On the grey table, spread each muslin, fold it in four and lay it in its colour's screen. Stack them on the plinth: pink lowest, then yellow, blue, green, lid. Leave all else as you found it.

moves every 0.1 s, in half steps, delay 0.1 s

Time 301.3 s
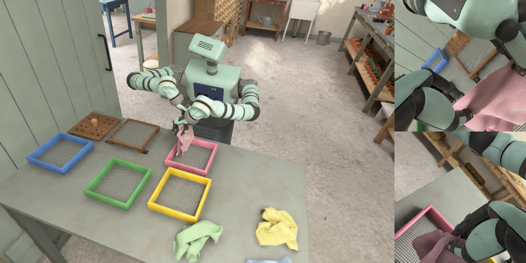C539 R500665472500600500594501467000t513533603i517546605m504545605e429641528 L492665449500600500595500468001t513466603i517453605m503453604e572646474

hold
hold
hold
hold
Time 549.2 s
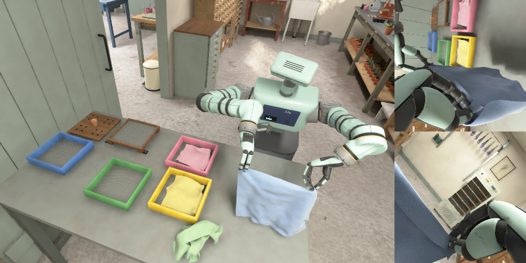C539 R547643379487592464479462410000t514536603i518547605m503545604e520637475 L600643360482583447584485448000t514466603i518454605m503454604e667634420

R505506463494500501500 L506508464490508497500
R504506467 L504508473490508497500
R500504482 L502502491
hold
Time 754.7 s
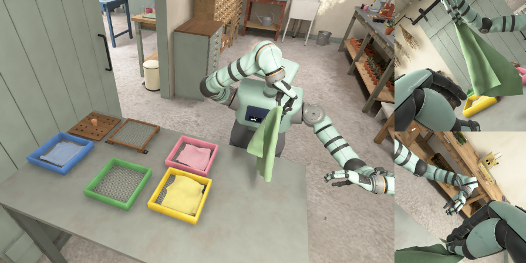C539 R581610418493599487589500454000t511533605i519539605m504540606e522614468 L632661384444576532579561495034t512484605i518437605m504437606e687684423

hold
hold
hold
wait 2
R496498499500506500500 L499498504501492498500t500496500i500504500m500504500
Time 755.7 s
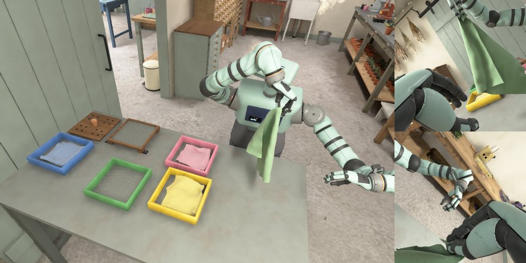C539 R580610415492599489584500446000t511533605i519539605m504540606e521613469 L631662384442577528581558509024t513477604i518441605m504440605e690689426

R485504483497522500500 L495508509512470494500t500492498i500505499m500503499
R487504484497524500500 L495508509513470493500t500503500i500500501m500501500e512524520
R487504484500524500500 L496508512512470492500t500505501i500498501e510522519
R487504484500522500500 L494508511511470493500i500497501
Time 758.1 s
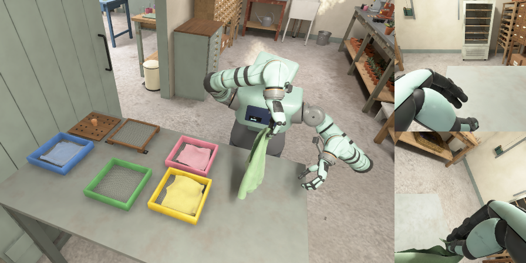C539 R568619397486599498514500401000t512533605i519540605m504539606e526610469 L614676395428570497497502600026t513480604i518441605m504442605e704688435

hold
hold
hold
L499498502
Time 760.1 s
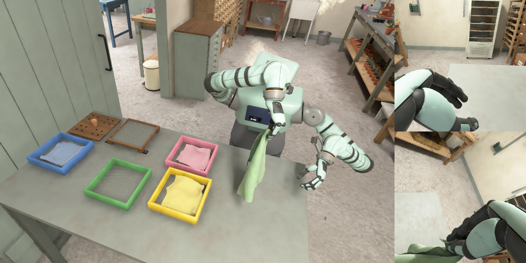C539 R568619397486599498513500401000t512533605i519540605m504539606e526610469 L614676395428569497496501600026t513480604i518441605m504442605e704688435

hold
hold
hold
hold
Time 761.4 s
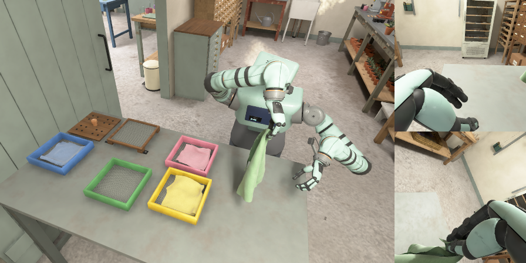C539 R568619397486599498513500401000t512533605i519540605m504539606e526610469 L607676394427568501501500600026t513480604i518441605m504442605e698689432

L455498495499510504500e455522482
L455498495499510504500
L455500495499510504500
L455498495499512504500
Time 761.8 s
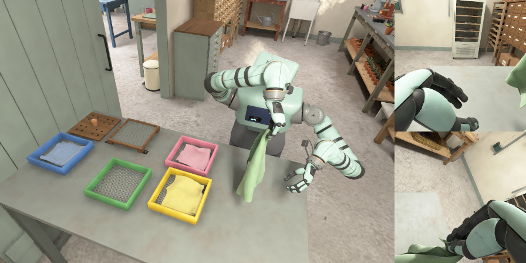C539 R568619397486599498513500401000t512533605i519540605m504539606e526610469 L597677392426566507509500600026t513480604i518441605m504442605e690693428

L458498494502510504500
L467498496500508503500
L477498500500506503500
L489498501
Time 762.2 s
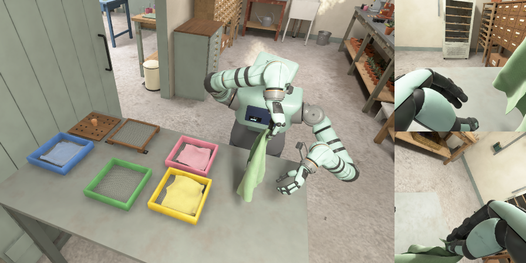C539 R568619397486599498513500401000t512533605i519540605m504539606e526610469 L590677391425565513516499599026t513480604i518441605m504442605e683694426

L496496502
hold
hold
L490500502
L482504503499500502500
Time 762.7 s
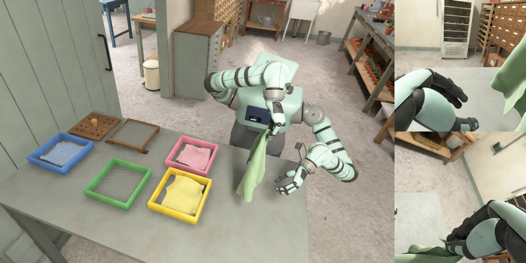C539 R568619397486599498513500401000t512533605i519540605m504539606e526610469 L589677391425564513516499599026t513480604i518441605m504442605e682694426

L472506503
L466508504500500503500
L463508504499500504500
L463508504499500504500
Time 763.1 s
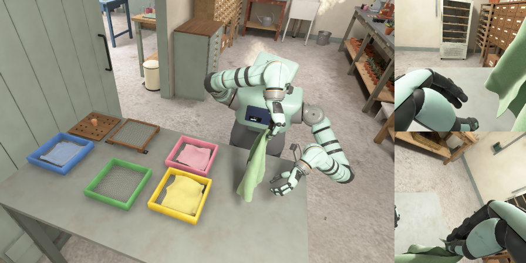C539 R568619397486599498513500401000t512533605i519540605m504539606e526610469 L583679391423563513516500599026t513480604i518441605m504442605e677697425

L468506505
L474504507
L477502507e473514501
L479502506e476512501
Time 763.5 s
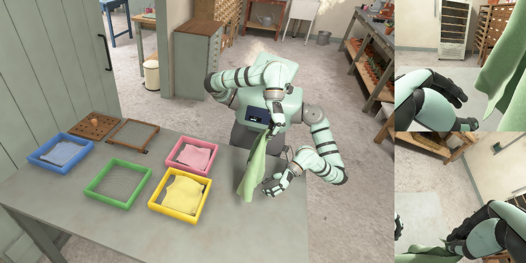C539 R568619397486599498513500401000t512533605i519540605m504539606e526610469 L576681392423562513516500599026t513480604i518441605m504442605e673698425

L483500505
L489498504
L495498503
hold
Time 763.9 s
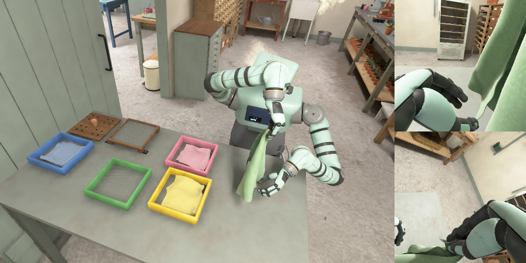C539 R568619397486599498513500401000t512533605i519540605m504539606e526610469 L573682392423562513516500599026t513480604i518441605m504442605e669700425

hold
L496498505
L492500507499496502500
L487500507499494502500
L485500509502494501500
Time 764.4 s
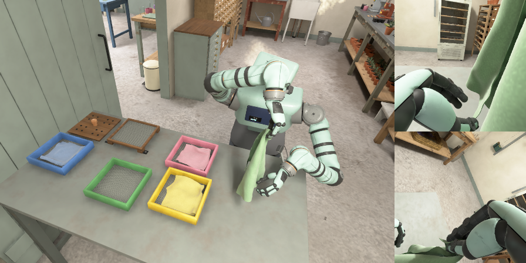C539 R568619397486599498513500401000t512533605i519540605m504539606e526610469 L572683393422561511514501599026t513480604i518441605m504442605e667701425

L484498507502492501500
L485498506500490500500
L487498507498490499500
L487498507498490499500
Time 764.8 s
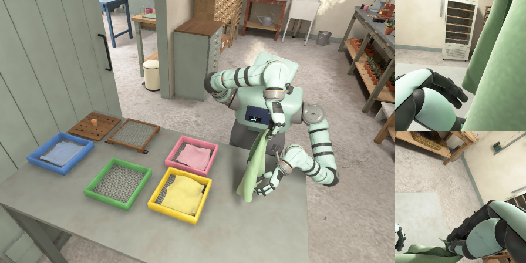C539 R568619397486599498513500401000t512533605i519540605m504539606e526610469 L568683394421561506508500600026t513480604i518441605m504442605e663701425

L489496504500492500500
L492496504500494500500
hold
hold
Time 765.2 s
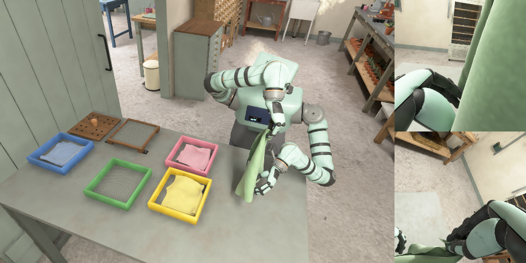C539 R568619397486599498513500401000t512533605i519540605m504539606e526610469 L566683394421561502503500600026t513480604i518441605m504442605e660702425

hold
hold
hold
hold
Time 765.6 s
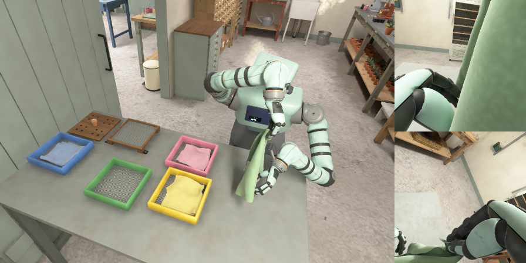C539 R568619397486599498513500401000t512533605i519540605m504539606e526610469 L566683394421561502502500600026t513480604i518441605m504442605e660702425

hold
hold
Lt500497500i500503500m500502500
Lt500495500i500505500m500505500
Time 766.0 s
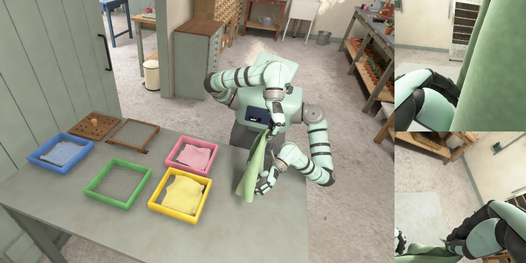C539 R568619397486599498513500401000t512533605i519540605m504539606e526610469 L566683394421561502503500600026t513480604i518441605m504442605e660702425

Lt500495500i500505500
Lt500495500i500506500m500505500
Lt500496500i500506500m500505500
Lt500496500i500506500m500505500
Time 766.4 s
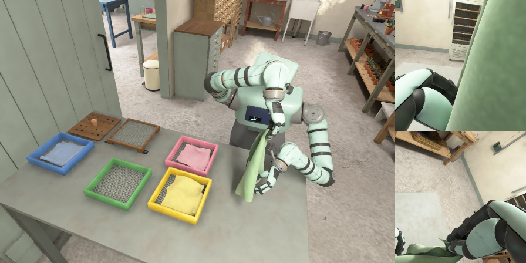C539 R568619397486599498513500401000t512533605i519540605m504539606e526610469 L566683394421561502503500600013t513474604i518448606m504448605e660702425

Lt500496500i500506500m500505500
Lt500496500i500506500m500505500
Lt500496500i500506500m500505500
Lt500495500i500507499m500505500
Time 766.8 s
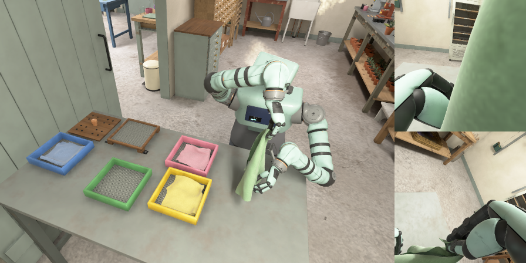C539 R568619397486599498513500401000t512533605i519540605m504539606e526610469 L566683394421561502503500600002t513469605i518455606m504454605e660702425

Lt500495500i500507498m500505500
Lt500495500m500505500
Lt500493499m500506499
Lt500493498m500503499
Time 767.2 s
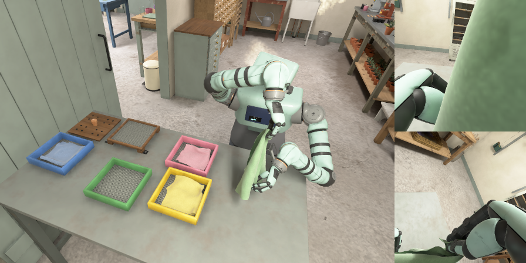C539 R568619397486599498513500401000t512533605i519540605m504539606e526610469 L566683394421561502503500600000t513469606i518458606m504457606e660702425

Lt501487496i499508497m500504498
Lt501482493i498512495m500506496
Lt501481493i498513495
hold
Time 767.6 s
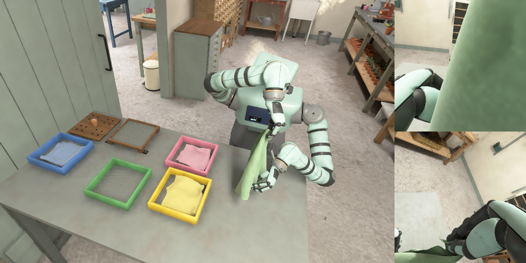C539 R568619397486599498513500401000t512533605i519540605m504539606e526610469 L566683394421561502503500600000t512468605i516458605m503458606e660702425

hold
hold
hold
hold
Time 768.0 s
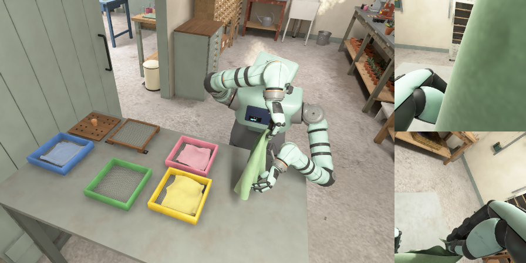C539 R568619397486599498513500401000t512533605i519540605m504539606e526610469 L566683394421561502502500600000t512468605i516459605m502458606e660702425

hold
hold
hold
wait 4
L506496499500502500500
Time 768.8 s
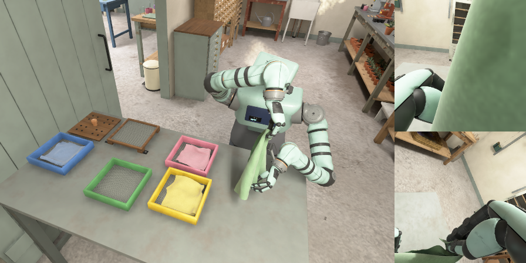C539 R568619397486599498513500401000t512533605i519540605m504539606e526610469 L566683394421561502502500600000t512468605i516459605m502458606e660702425

L511496496500504500500
L516494493501506498500
L519492490500506497500
Rm500494497 L522492489498506499500
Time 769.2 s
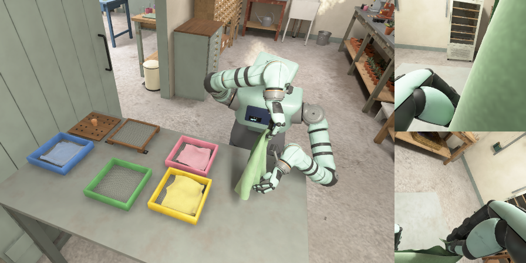C539 R568619397486599498513500401000t512533605i519540605m504539606e526610469 L569683392422562505506500600000t512468605i516459605m502458606e663701425

L522492489500508497500
L527486489500508497500
L530484488500508500500
L533484488500506500500
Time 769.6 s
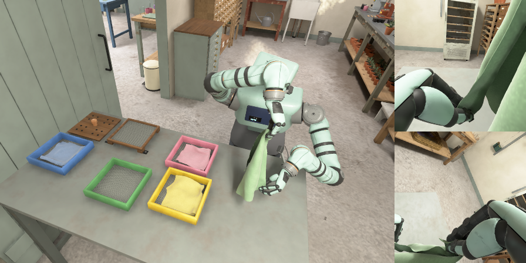C539 R568619397486599498513500401000t511533605i519540605m503539606e526610469 L574681390423563509511500599000t512468605i516459605m502458606e668699424

L531484487500506497500
L525486492500506497500
L517490495
L507494498500502500500
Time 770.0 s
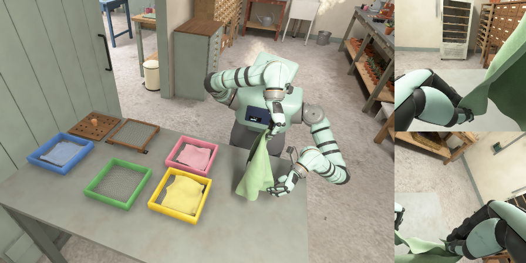C539 R568619397486599498513500401000t511533605i519540605m503539606e526610469 L581679387424564512516500599000t512468605i516458605m502458606e674696424

L502496501
hold
hold
hold
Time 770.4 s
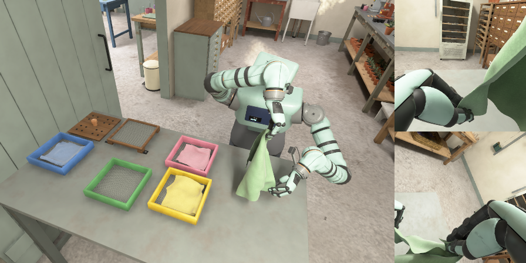C539 R568619397486599498513500401000t511533605i519540605m503539606e526610469 L581678387424564513516500599000t512468605i516458605m502458606e675696424

hold
hold
hold
hold
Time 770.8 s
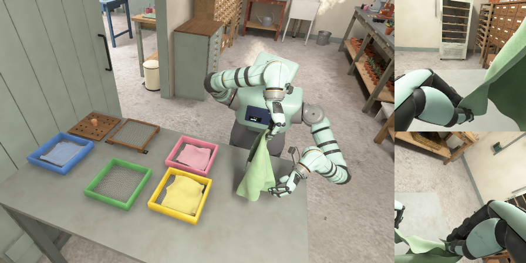C539 R568619397486599498513500401000t511533605i519540605m503539606e526610469 L581678387424564513516500599000t512468605i516458605m502458606e675696424

hold
hold
hold
hold
hold
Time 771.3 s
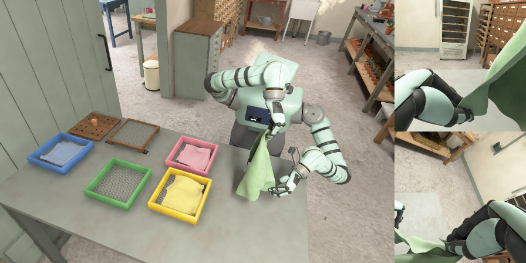C539 R568619397486599498513500401000t511533605i519540605m503539606e526610469 L581678387424564513516500599000t512468605i516458605m502458606e675696424

hold
hold
hold
hold
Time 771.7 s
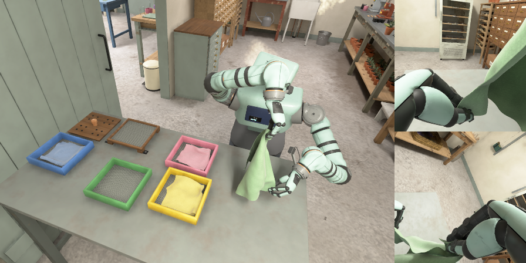C539 R568619397486599498513500401000t511533605i519540605m503539606e526610469 L581678387424564513516500599000t512468605i516458605m502458606e675696424

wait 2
R495498503501502493500 L507492498497500495500
R490500502500504484500 L518486494494502488500
R485502503498506477500 L525480492493504484500
R480504502497508475500 L530476488491504480500
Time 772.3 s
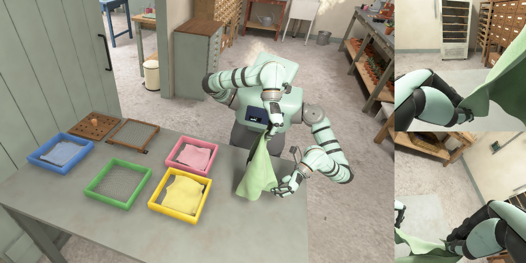C539 R567620397496600498510498401000t511533605i519540605m503539606e522611470 L585677385429570511518502598000t512468605i516459605m502458606e677691422

R480504502497510472500 L531474487490504477500
R480504502497510472500 L533474485490504477500
R480506502497508472500 L531470487492504478500
R480506502497508472500 L529466490492504478500
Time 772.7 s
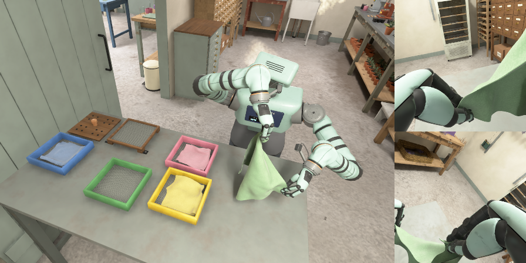C539 R564621396514599495503495400000t511533605i519539605m503539606e515614471 L592673381441580509521505598000t512468605i516459605m502458606e680684420

R480504502497508472500 L526466490489504478500
R480504502498508470500 L525464492489504478500
R482506503498508470500 L523462493490504477500
R483506502497510472500 L521460494490504477500
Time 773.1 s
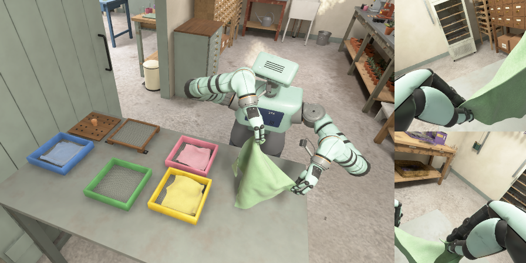C539 R560623396535593492495493400000t511533605i519539605m503539606e506620473 L598666379455589504525508596000t512468605i516459605m502458606e681674418

R482506500497510472500 L519458492490506477500
R480506502497508472500 L518458494492506478500
R480508502497508472500 L517456495491504480500e484464492
R483506502498508470500 L514454496489504478500e481464492
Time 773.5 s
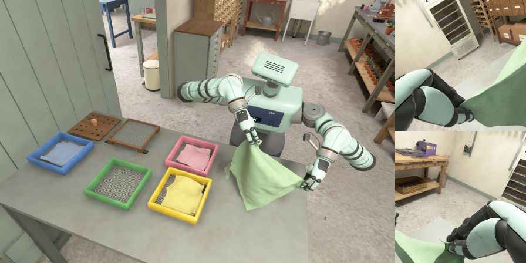C539 R557625395553584486487492401000t511533605i519539605m503539606e498626477 L603658376471596499531510595000t512468605i516459605m502458606e681663416

R483506502497508472500 L511452496490504477500e478458492
R482506503497508472500 L510450498490504477500e477458494
R482508503497508472500 L508450499489504478500
R485508503497508472500 L508450499489504478500
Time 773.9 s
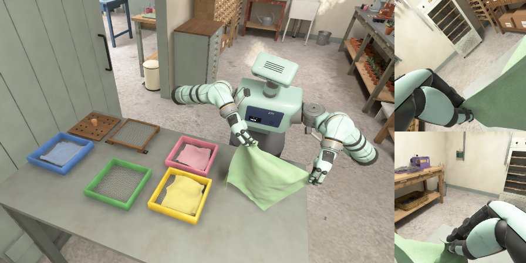C539 R553627395570568480478494403000t511533605i519539605m503539606e490634482 L606646375490599491536512592000t511468605i516459605m502458606e676651415

R486508501499508473500 L504450501490504477500
R484508500500508472500 L499448502490504477500
R483508502497508472500 L497446503491504480500
R485508503497508472500 L497446503491504480500
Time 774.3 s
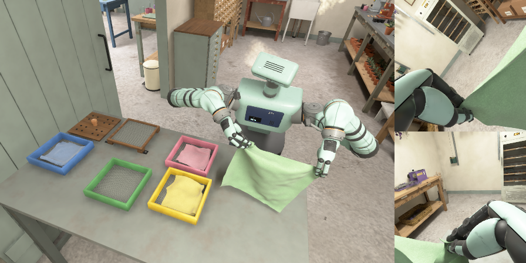C539 R550629395582551474471498404000t511533605i519539605m503539606e485639486 L607636374506599485541512590000t511468605i516459605m502458606e670641415

R489506501498508477500 L497456503491502482500
R493502502499506486500 L499470504494502488500
R499500502e497504503 L502484504
R502498501500500497500e501498498
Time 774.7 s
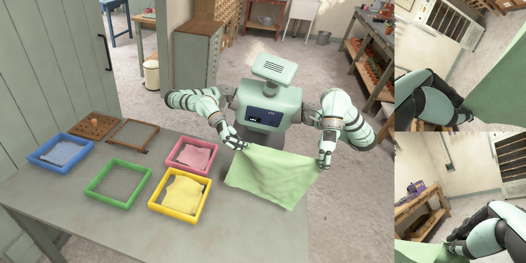C539 R548630395586541470467500406000t511533605i519539604m503539606e482642488 L606629374515597480544511589000t511468605i516459605m502458606e667635416

hold
hold
hold
hold
